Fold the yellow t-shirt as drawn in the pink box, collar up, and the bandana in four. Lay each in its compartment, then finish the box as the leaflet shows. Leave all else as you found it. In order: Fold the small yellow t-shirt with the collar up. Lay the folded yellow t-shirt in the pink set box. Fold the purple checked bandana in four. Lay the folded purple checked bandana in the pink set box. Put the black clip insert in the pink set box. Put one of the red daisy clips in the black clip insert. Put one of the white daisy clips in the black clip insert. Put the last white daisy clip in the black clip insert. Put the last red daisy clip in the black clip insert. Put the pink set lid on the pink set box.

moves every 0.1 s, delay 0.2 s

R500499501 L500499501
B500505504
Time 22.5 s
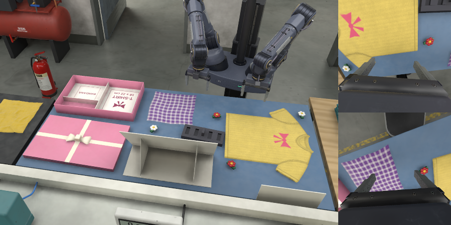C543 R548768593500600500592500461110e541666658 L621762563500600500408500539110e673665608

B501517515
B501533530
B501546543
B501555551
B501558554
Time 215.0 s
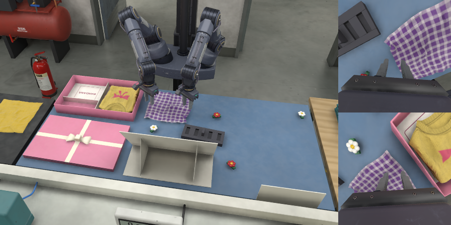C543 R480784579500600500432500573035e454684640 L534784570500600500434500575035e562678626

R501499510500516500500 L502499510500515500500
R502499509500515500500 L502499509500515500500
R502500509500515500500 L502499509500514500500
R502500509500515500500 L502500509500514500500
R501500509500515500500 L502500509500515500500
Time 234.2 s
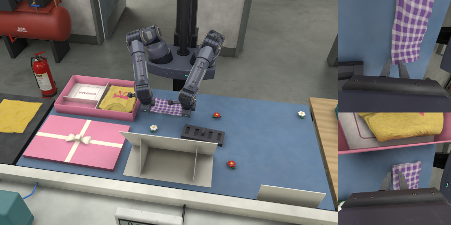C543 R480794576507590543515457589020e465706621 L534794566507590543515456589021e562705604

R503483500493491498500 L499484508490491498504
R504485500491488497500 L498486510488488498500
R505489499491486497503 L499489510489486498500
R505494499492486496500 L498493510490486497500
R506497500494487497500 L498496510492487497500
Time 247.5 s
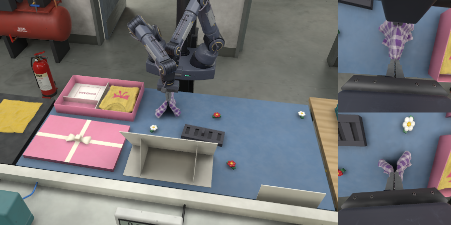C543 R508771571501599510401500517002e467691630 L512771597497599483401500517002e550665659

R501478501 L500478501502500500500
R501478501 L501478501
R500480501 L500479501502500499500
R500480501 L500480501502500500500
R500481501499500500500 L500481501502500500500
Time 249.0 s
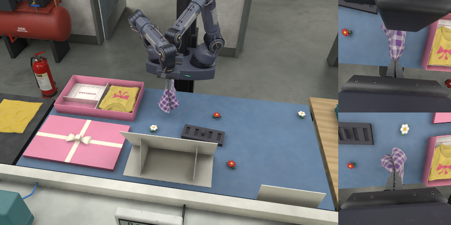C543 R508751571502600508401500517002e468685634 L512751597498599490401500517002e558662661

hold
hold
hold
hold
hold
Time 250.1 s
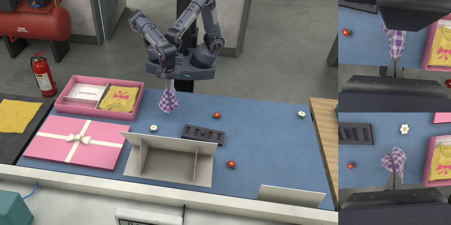C543 R508751571502600508401500517002e468685634 L512751597498599490401500517002e557662661

R500498498496500501500 L500502498496500500500
R499496496493500501500 L500504496493500501500
R499495495491501501500 L499504494491500502500
R499495494490501502500 L499505493490500502500
R499495494489500502500 L499505492490500501500
R499495493489500502500 L499505492490500502500
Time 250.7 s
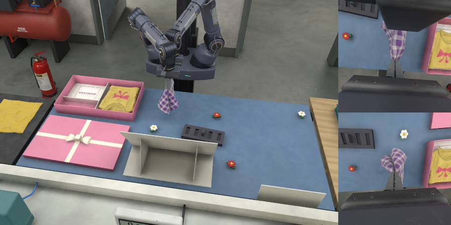C543 R507750569500600500401500517002e467683637 L512753595497598482401500517002e557661663

R499495494489500502500 L498505492489500502500
R499495493489500502500 L499505491489500502500e490501510
R499495493489500502500 L498505491489500502500
R499495493490500502500 L498504490489500502500
R499495494490500502500 L498504490489500502500
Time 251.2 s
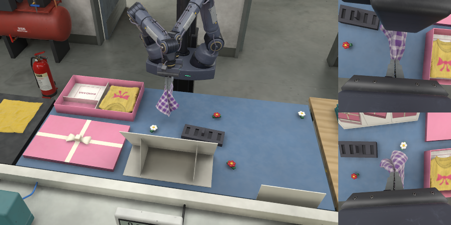C543 R507748565497598481402500517002e466678642 L511756591494593464401500517002e555661667

R499495494489500502500 L499504489489500502500
R499495494489500502500 L498504489489500502500
R499494493489500502500 L499504489489500502500
R499495493489500502500 L498504489490500502500
R499495493489500502500 L498504488489500501500
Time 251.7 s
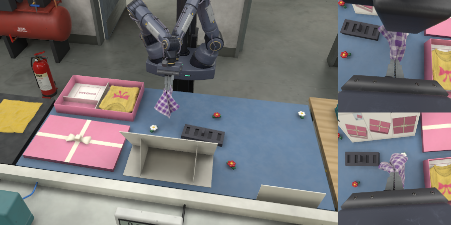C543 R506746562493593463402500517002e466675646 L510758585491584447401500517002e548663671

R499495494489500502500 L498503488489500501500
R499495494489500502500 L498503488489500502500
R499495493489500502500 L498503487489500502500
R499495493489500502500 L498503487489500502500
R499495493489500502500 L498502487489500502500
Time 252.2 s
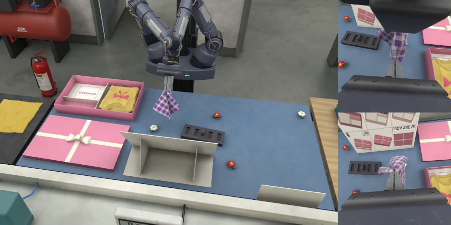C543 R505744558490584446402500517002e467672650 L509760578489573432401501517002e536669676

R499495494490500502500 L499502487490500502500
R500495494490500501500 L499502487490500502500
R500496495492500501500 L499501490492500501500
R500497497494500501500 L499500493494500501500
hold
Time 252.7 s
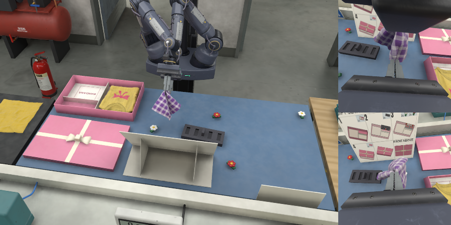C543 R504742554488572432402500517002e470670653 L508762571487559420401500517002e522679680

hold
R501499501
hold
hold
hold
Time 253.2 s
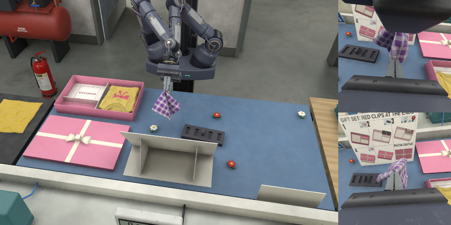C543 R504741553487568428402500517002e471669654 L507762569486554417401500517002e518683680

hold
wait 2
R499499501502502500500 L500498501501502500500
R498498501503504500500 L501497502503504500500
R497497501505507499500 L502494504506507500500
R496496502507509499500 L502492505508509499500
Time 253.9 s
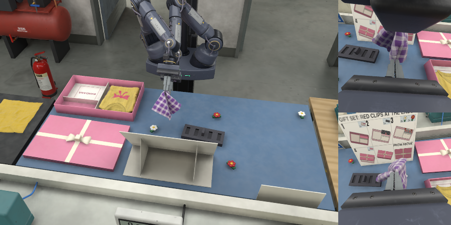C543 R504741553486570430402500519002e471669653 L507762569485555418402501519002e519682680

R495496502509510499500 L502491505508510498500
R495497502509510498500 L502491505508510498500
R494497503509510497500 L502490506509511498500
R493497503508511497500 L502490506509511497500
R493496503508511496500 L502490505508511496500
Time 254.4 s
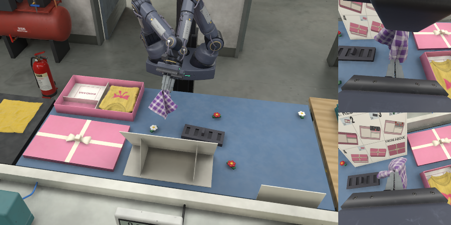C543 R501740553478579442406499534002e472671650 L508758571474566430406499534002e539668669

R493496503508510495500 L501490505507511495500
R492497504508510494500 L502489506508511494500
R492498506508511493500 L502489506508511494500
R491497507508512493500 L502489506508511494500
R491497508508512494500 L501489506508511494500
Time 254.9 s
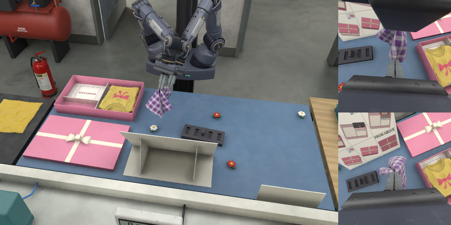C543 R497738554476588459414501551002e472674646 L509753574468578446414501551002e565661656

R492498509508511495500 L501490507508511494500
R491498510508511495500 L502490507509512495500
R491498510508512494500 L502489507508513495500
R492498510508512495500 L501490506507512494500
R493498512507513494500 L501490507507512493500
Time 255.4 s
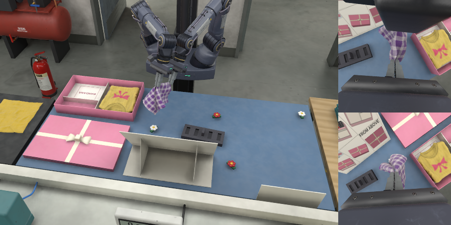C543 R493737558479595476426501567002e471676643 L510748576467588464426500568002e578662649

R493498513507513493500 L501490507507512492500
R492498514507512492500 L502489506507512492500
R493498514506512491500 L502489506506512491500
R494498515505512490500 L502489506506513490500
R495498516505512490500 L501489507505513490500
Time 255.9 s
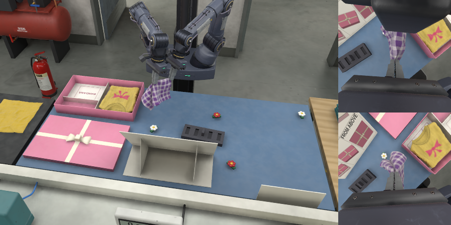C543 R489737564488599493443499582002e469678642 L511743579474595482443499582002e579664644

R496499517505513491500 L502489507505512491500
R497499517505513491500 L502489507504512491500
R498498517504512490500 L502489506504512490500
R498498518503513489500 L502489506504513489500
R498499518503513489500 L502489506504513489500
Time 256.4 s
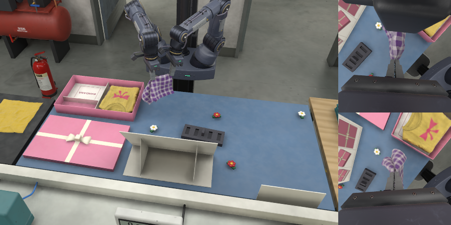C543 R487736572504600502462500593002e462676645 L511737582487599495462500593002e574666640

R499499518503513489500 L502489507503513489500
R501498518503512489500 L502489507502513490500
R502498518502512490500 L502489507501512490500
R503498517502512490500 L503489506500512490500
R504498517501512490500 L502489506499512490500
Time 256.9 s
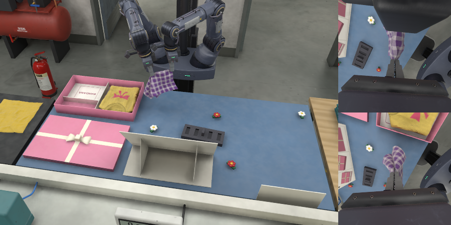C543 R486736581524597504484500599002e455673654 L512732585506600501484500599002e567669638

R505498517501512490500 L502489506500512490500
R505498517500512490500 L502489507500512490500
R505499516500512490500 L503490506500512490500
R506498516499511490500 L503491506499511490500
R505498513499508492500 L502492505500509491500
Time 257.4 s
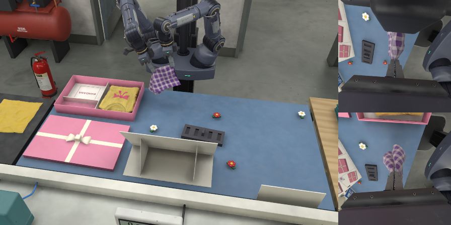C543 R488736589541591498505500600002e450669665 L513726588523597498505501600002e561670638

R504498509499506494538 L502493504500506494500
R503499504 L501497502500503497500
hold
R502499501500500500500
hold
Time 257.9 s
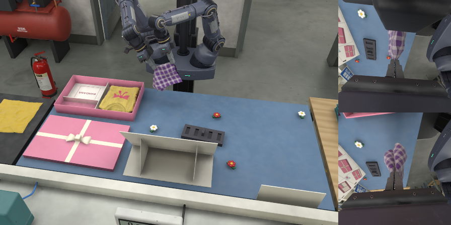C543 R490735593550586492517500599002e448667673 L513724589534594495517500599002e557670639

hold
hold
R500500501
hold
hold
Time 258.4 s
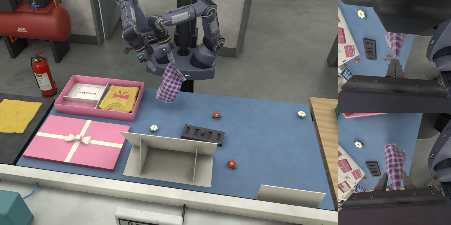C543 R490735593550586492517500599040e448667673 L513724589534594495517500599002e557670639

hold
hold
L502499501
R502499501
hold
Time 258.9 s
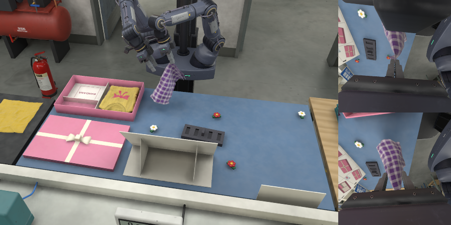C543 R490735593550586492517500599040e448667673 L513724589534594495517500599002e557670639

R502499501
hold
hold
hold
hold
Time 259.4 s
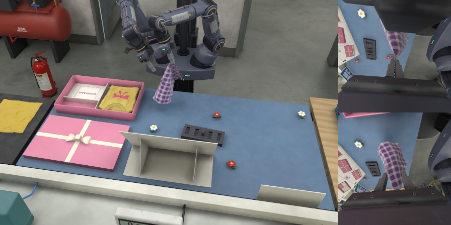C543 R490735593550586492517500599040e448667673 L514724589534594495517500599002e557670639

hold
hold
hold
hold
hold
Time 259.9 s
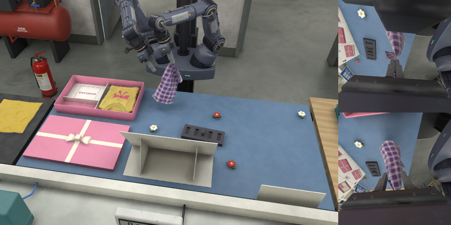C543 R490735593550586492517500599040e448667673 L514724589534594495517500599002e557670639

hold
hold
hold
hold
hold
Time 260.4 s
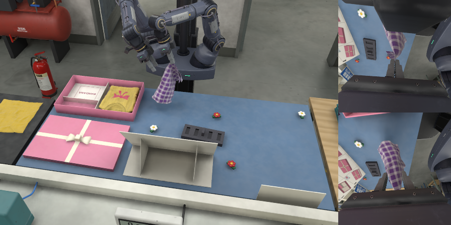C543 R490735593550586492517500599040e448667673 L514724589534594495517500599002e557670639

hold
hold
hold
hold
hold
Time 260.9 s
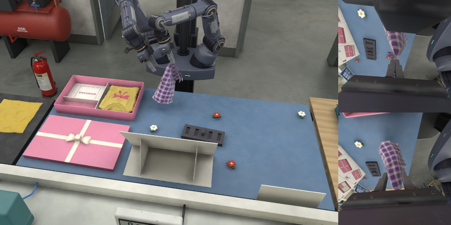C543 R490735593550586492517500599040e448667673 L514724589534594495517500599002e557670639

hold
hold
hold
hold
hold
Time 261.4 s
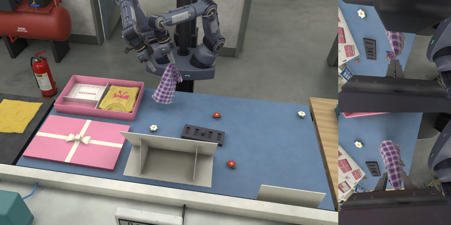C543 R490735593550586492517500599040e448667673 L514724589534594495517500599002e557670639

hold
hold
hold
hold
hold
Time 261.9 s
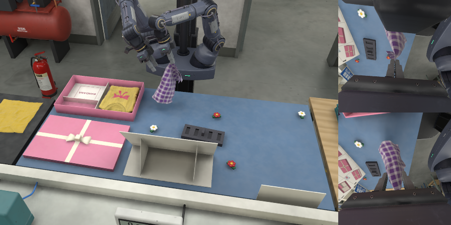C543 R490735593550586492517500599040e448667673 L514724589534594495517500599002e557670639

hold
hold
hold
hold
hold
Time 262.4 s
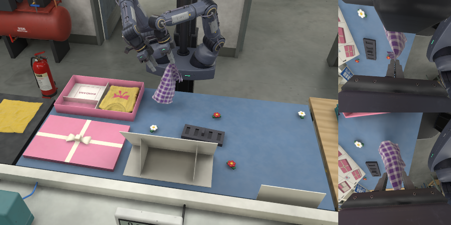C543 R490735593550586492517500599040e448667673 L514724589534594495517500599002e557670639

hold
hold
hold
hold
hold
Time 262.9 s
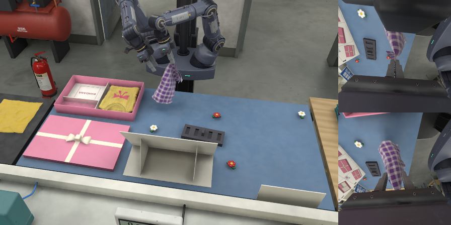C543 R490735593550586492517500599040e448667673 L514724589534594495517500599002e557670639

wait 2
R495499502500500501500 L497500502
R488499504 L493500504
R480499505500501503500 L488500506
R477500506501500504497 L487501506499501500500
R476500506501500506500 L488503506
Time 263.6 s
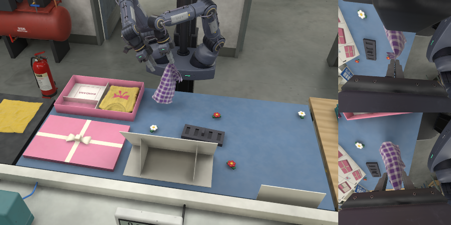C543 R488735594549587492517500599040e447667674 L512724589534594495517500599002e556670639

R477500506501500507500 L490504506
R480500507501500508500 L493504506
R483501506501500508500 L496505505
R487503506501500509500 L500508505
R490506505502500510497 L503511504
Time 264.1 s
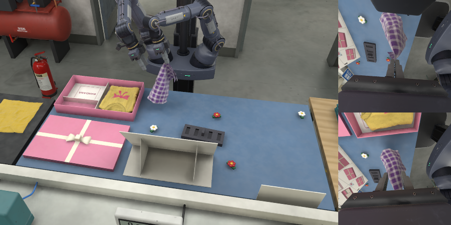C543 R476735596541591493517500599037e447666677 L506726592534594494518500598002e552672639

R493513506502500511500 L508515504
R495520506502500512500 L512519503
R498521504501500510500 L514520501
R501519503501500508500 L515519499
R503517501501500506500 L516518498
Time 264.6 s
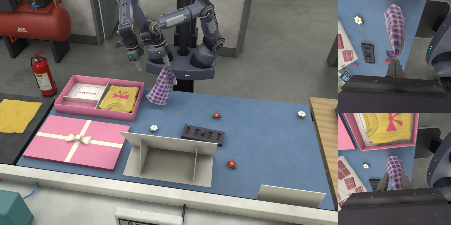C543 R470741599524597496517500599034e448665677 L508732594534594494518500598002e554671640

R504515501501500504500 L516516499
R506514501501500503500 L517516498
R507514501500500503500 L518515498
R508514500500500503500 L519515498500500501500
R509512499500500503500 L519514498
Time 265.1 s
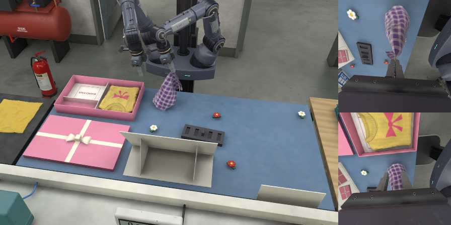C543 R471750599514599498517500599034e449666674 L515742593534594494517500598002e559669639

R509513500 L519514497500500501500
R509513500500500502500 L519515497
R509514500500500502500 L519515498500500501500
R510514499500500502500 L518514498
R509515500501500502500 L518514498
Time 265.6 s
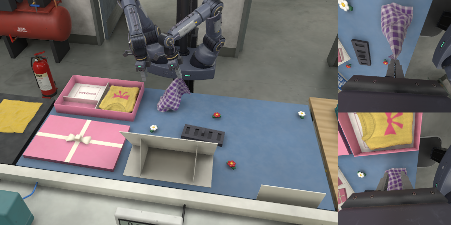C543 R475757599510599498517500599034e451667669 L525750591533594494517500598002e565668639

R509515500501500503500 L517515498
R510516500500500503500 L517515498500500501500
R511517500500500502500 L517515498
R511517500500500502500 L517515498500500501500
R511517499500500502500 L517515498
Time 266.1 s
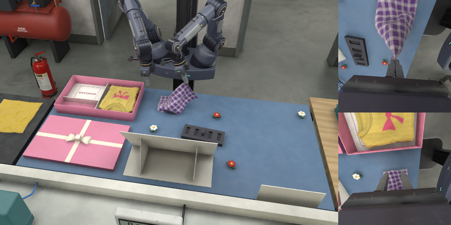C543 R480765598506600499517500599034e453669663 L534758589532595494517500598002e570668638

R512517499500500502500 L517515498500500501500
R513518500500500502500 L517515498
R512517500500500502500 L516514498500500501500
R512517500500500502500 L516513499
R510513500 L513510499500500501500
